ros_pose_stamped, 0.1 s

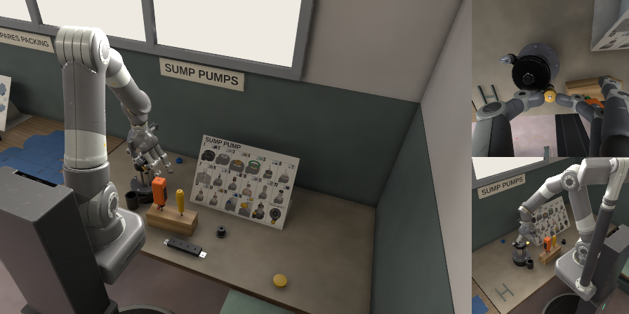R 459 126 197, 0 0 -100, -11 -99 0, 18, tips 0 -22 158, 30 98 175, 0 19 160, -30 95 176. Base. Camera -397 -571 1029, 76 28 -59, 37 -93 4
pose: {position: {x: 0.4593, y: 0.1263, z: 0.1969}, orientation: {x: -0.999, y: 0.054, z: 0.000, w: 0.001}}
gripper: {position: 0.0177}
thumb: {thumb_x: 0.0000, thumb_y: -0.0222, thumb_z: 0.1581}
index: {index_x: 0.0303, index_y: 0.0975, index_z: 0.1754}
middle: {middle_x: 0.0000, middle_y: 0.0189, middle_z: 0.1600}
ring: {ring_x: -0.0303, ring_y: 0.0946, ring_z: 0.1760}
base: {forward: 0.0000, left: 0.0000, turn_left: 0.000}

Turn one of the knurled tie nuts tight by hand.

pose: {position: {x: 0.4580, y: 0.1267, z: 0.1958}, orientation: {x: -1.000, y: 0.010, z: 0.000, w: 0.001}}
gripper: {position: 0.0197}
thumb: {thumb_x: 0.0000, thumb_y: -0.0236, thumb_z: 0.1581}
index: {index_x: 0.0303, index_y: 0.0989, index_z: 0.1747}
middle: {middle_x: 0.0000, middle_y: 0.0204, middle_z: 0.1600}
ring: {ring_x: -0.0303, ring_y: 0.0949, ring_z: 0.1759}
base: {forward: -0.0002, left: 0.0000, turn_left: 0.000}
